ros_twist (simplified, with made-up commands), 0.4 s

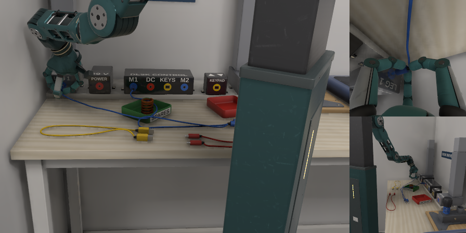R 583 -133 812, 32 -5 -94, 44 89 10, 11, tips 0 -14 136, 11 6 133, -13 8 136. Base. Camera -234 637 1189, 43 -82 -38, -87 -48 4

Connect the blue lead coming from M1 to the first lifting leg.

twist: {linear: {x: 0.017, y: -0.018, z: 0.004}, angular: {x: 0.00, y: 0.00, z: 0.00}}
gripper: {position: 0.000}
thumb: {thumb_x: 0.000, thumb_y: 0.000, thumb_z: 0.000}
index: {index_x: -0.001, index_y: 0.000, index_z: -0.003}
middle: {middle_x: 0.000, middle_y: 0.000, middle_z: 0.000}
cmd_vel: {linear: {x: 0.000, y: 0.000}, angular: {z: 0.000}}
